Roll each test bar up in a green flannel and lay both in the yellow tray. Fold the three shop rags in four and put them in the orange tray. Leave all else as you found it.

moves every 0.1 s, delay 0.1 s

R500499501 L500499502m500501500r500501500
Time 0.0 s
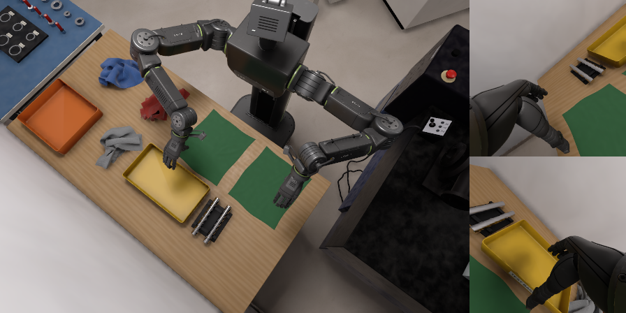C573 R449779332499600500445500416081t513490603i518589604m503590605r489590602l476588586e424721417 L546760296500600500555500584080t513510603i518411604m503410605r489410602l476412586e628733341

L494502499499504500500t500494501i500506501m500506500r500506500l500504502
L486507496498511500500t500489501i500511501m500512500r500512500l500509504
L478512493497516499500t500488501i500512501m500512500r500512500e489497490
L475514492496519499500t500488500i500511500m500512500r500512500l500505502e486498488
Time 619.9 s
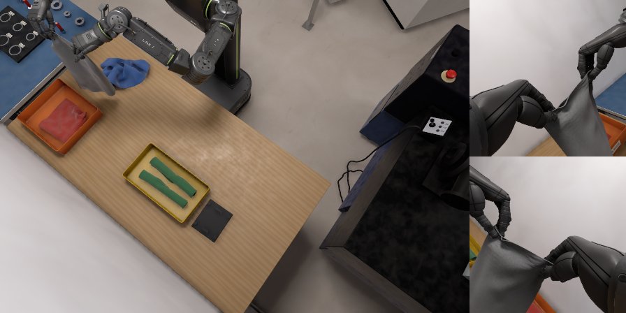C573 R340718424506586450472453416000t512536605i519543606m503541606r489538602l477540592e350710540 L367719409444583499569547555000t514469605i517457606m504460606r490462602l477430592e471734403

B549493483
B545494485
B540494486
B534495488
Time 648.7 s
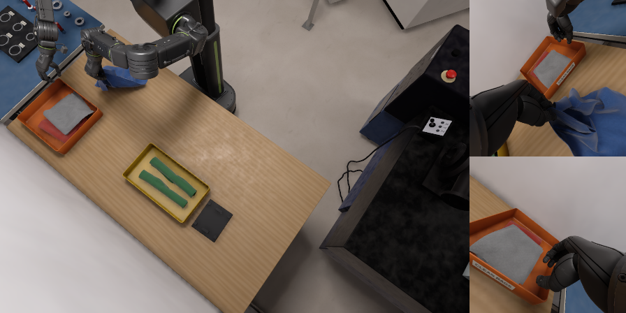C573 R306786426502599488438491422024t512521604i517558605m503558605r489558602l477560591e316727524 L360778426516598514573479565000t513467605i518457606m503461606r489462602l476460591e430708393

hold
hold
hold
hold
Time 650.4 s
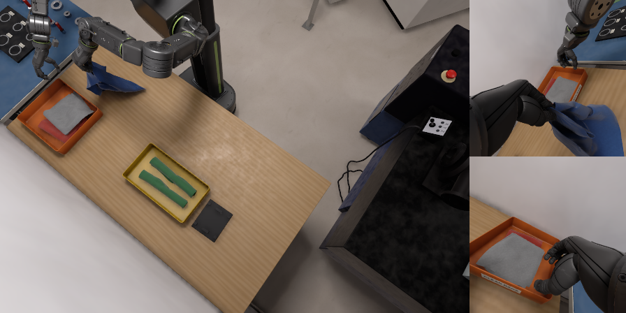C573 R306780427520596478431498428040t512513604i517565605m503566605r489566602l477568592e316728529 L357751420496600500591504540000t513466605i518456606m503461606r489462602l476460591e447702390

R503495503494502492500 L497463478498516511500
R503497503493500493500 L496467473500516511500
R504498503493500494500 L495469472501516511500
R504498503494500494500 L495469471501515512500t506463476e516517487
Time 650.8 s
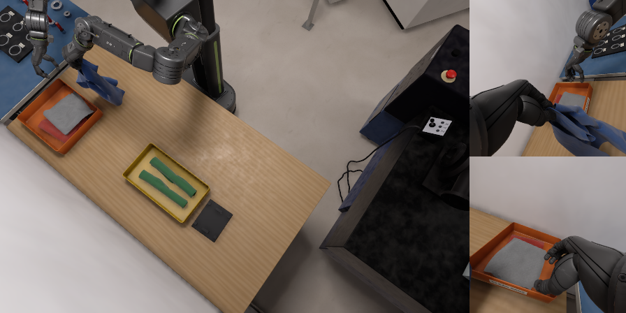C573 R307778427529591471429500430040t512513604i517565605m503566605r489566602l477568592e315730533 L355739413483599499596517521000t513466605i518456606m503461606r489462602l476460591e454707384

R504498504494500494500 L495469472501515512500
R504498504494500494500 L495468472500515512500
R504498504493500494500 L495468472500516512500
R504498503493500494500 L495469471500516511500
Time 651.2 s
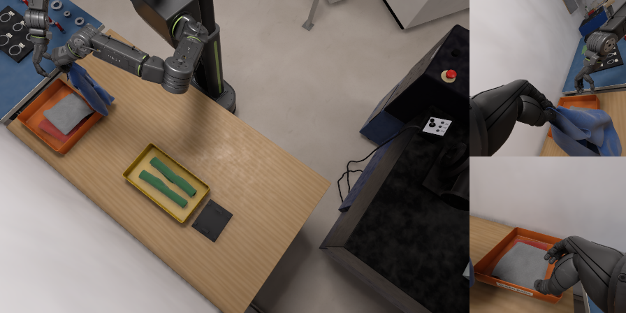C573 R308777428534587465429500430040t512513604i517565605m503566605r489566602l477568592e315732536 L353729404472596504596528506000t513466604i518456606m503461606r489462602l476460591e458712381

R504498503493500493500 L495469471501516511500
R503498503494500493500 L495469471501516512500
R503498504494500494500 L495469472501516512500
R504498504494500494500 L495470472500515512500
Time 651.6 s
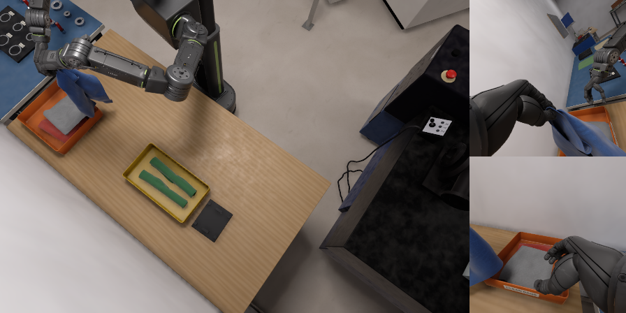C573 R309777429541581458429500430040t512513604i517565605m503566605r489566602l477568592e315735539 L351718394461591511591540488000t513466604i518456606m503461606r489462602l476460591e456718378

R505498504493500494500 L494470472500515512500
R505499503493500493500 L494469472500515512500
R504498503494500494500 L494471473501515511500
R502499502496500496500 L497480482500511508500
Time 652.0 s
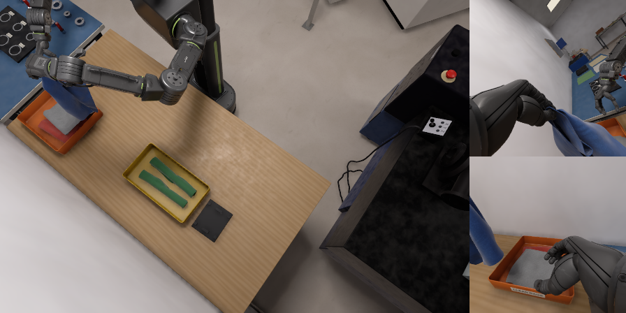C573 R311776430547574452429500430040t512513604i517565605m503566605r489566602l477568592e316737542 L348707384452585520581552472000t513466604i518456606m503461606r489462602l476460591e448723378

L499490492
hold
R502499501 L502499500500500500500
hold
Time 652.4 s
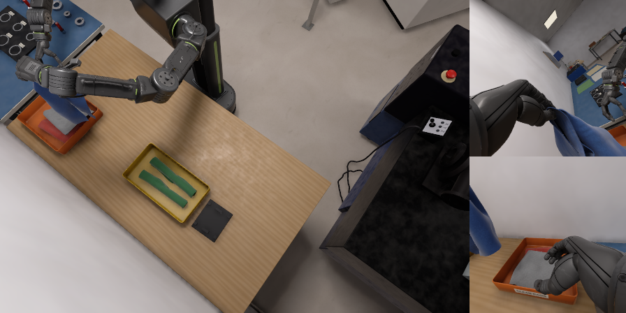C573 R311776430549571450429500430040t512513604i517565605m503566605r489566602l477568592e316739543 L347702380448582525574558465000t513465604i518455606m503461606r489462602l476460591e442723379

hold
L501500501
hold
hold
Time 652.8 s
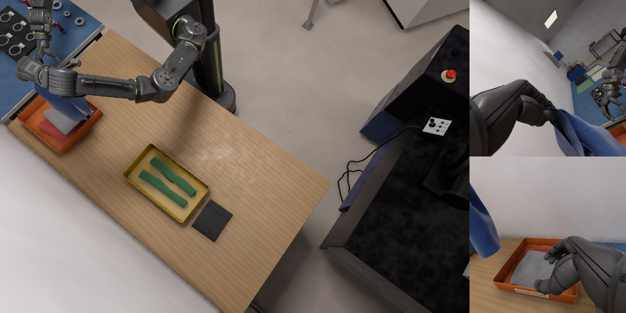C573 R311776430549571450429500430040t512513604i517565605m503566605r489566602l477568592e316739544 L347702380448582525574557465000t513465604i518455606m503461606r489462602l476460591e442723379

hold
hold
hold
hold
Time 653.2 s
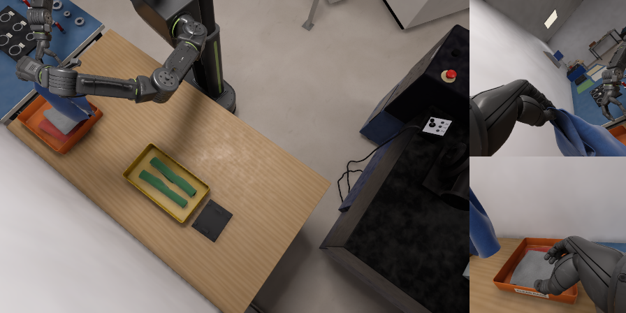C573 R311776430549571450429500430040t512513604i517565605m503566605r489566602l477568592e316739544 L347702380448582525574557465000t513465604i518455606m503461606r489462602l476460591e442723379

hold
hold
B499501500
B494504502
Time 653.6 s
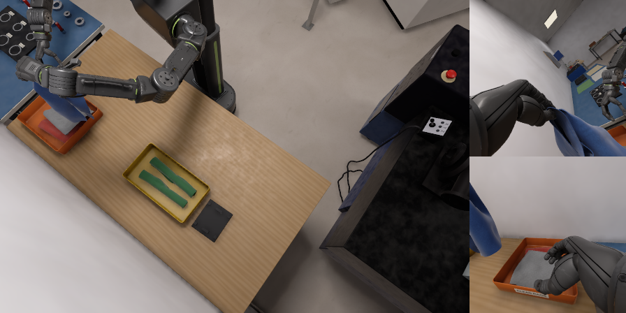C573 R311776430549571450429500430040t512513604i517565605m503566605r489566602l477568592e316739544 L347702380448582525574557465000t513465604i518455606m503461606r489462602l476460591e442723379

B486508505
B478513508
B471519510
B463523512
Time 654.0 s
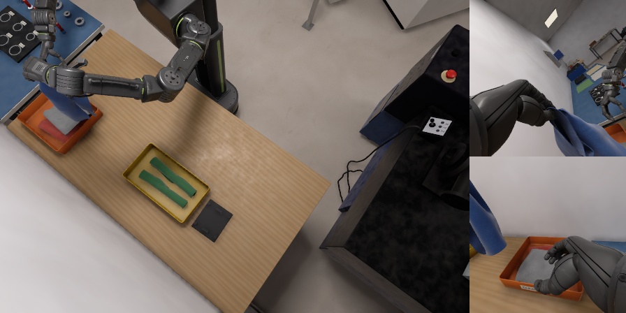C573 R320776430550571451430500429040t512513604i517565605m503566605r489566602l477568592e325738543 L356702380448582524575557466000t513465604i518455606m503461606r489462602l476460591e456723382

B457526514
B452529516
B448532517
B445534519
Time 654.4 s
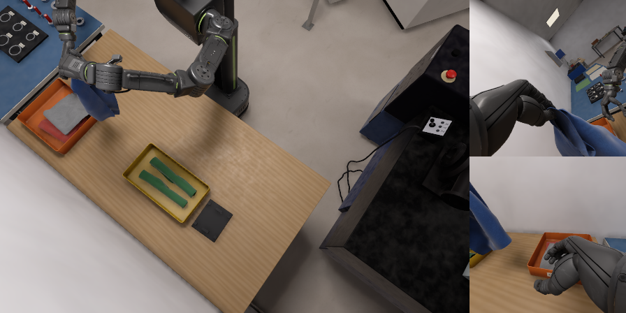C573 R342776430552571453433500426040t512513604i517565605m503566605r489566602l477568592e341739544 L381702382447582522576557469000t513465604i518455606m503461606r489462602l476460591e476723386

B443535520
B441535520
B442535519
B444534519
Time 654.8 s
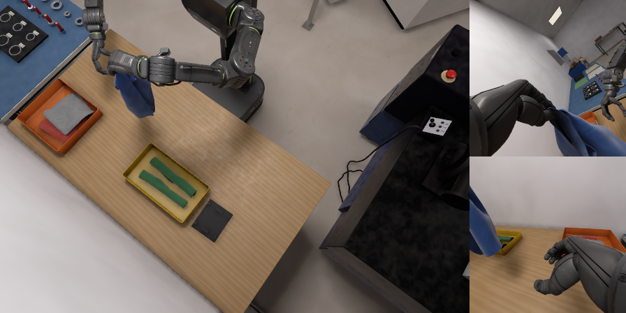C573 R380776431555571456438500422040t512513604i517565605m503566605r489566602l477568592e373739545 L421702386446582518578558474000t513465604i518455606m503461606r489462602l476460591e520723398

B446533518
B450531517
B455527515
B461524513
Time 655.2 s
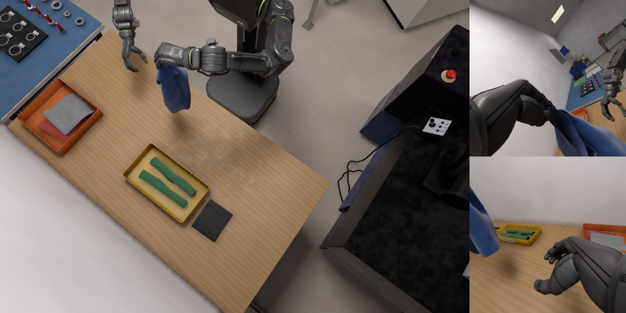C573 R410776435557571459442500418040t512513604i517565605m503566605r489566602l477568592e396739548 L454702391444582515579558478000t513465604i518455606m503461606r489462602l476460591e550723409

B468520511
B475515508
B483511506
B491506503
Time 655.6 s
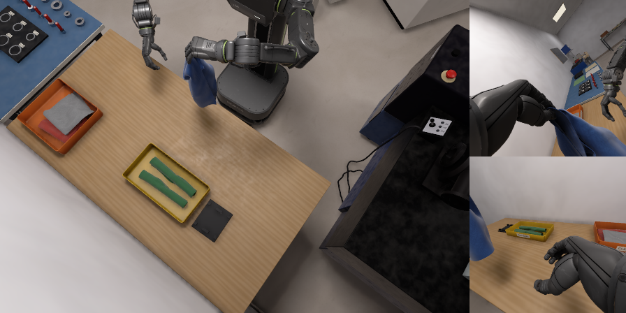C573 R427776438558571461445500417040t512513604i517565605m503566605r489566602l477568592e408739549 L472702396444582514579558481000t513465604i518455606m503461606r489462602l476460591e565723415

hold
hold
hold
hold
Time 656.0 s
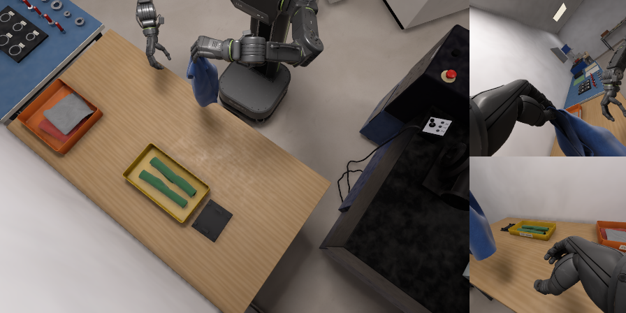C573 R428776438559571461445500417040t512513604i517565605m503566605r489566602l477568592e409739550 L473703396444582514580557481000t513465604i518456606m503461606r489462602l476460591e566723415

hold
hold
hold
hold
